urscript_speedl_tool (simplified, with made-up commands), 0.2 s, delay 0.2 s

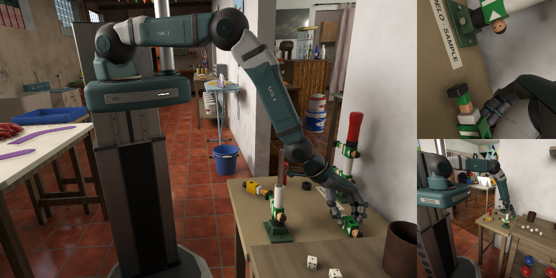R 361 433 533, 12 88 -46, 97 -1 24, 33, tips 15 22 124, 21 71 126, 4 71 125. Base. Camera 467, -1 33 94, 100 4 0

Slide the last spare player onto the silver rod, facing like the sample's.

speedl(in_tool([0.000, 0.000, 0.000, 0.00, 0.00, 0.00]), a=5)
rq_move(170)
set_thumb([0.000, 0.013, -0.001])
set_index([0.000, -0.017, 0.000])
set_middle([0.000, -0.010, 0.003])
set_base([0.000, 0.000, 0.00])
